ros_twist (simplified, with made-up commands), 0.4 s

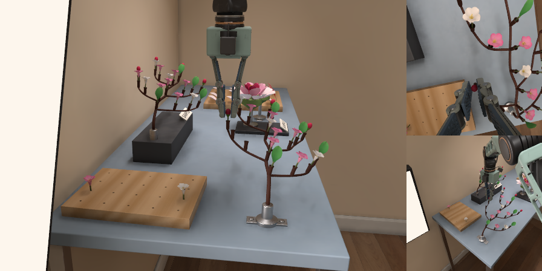R 543 -277 184, -1 -1 -100, -100 -3 1, 13. Base. Camera 472 582 401, 14 -94 -31, -99 -15 1

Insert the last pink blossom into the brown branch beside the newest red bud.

twist: {linear: {x: -0.001, y: -0.001, z: -0.001}, angular: {x: 0.00, y: 0.00, z: 0.00}}
gripper: {position: 0.038}
cmd_vel: {linear: {x: 0.000, y: 0.000}, angular: {z: 0.000}}
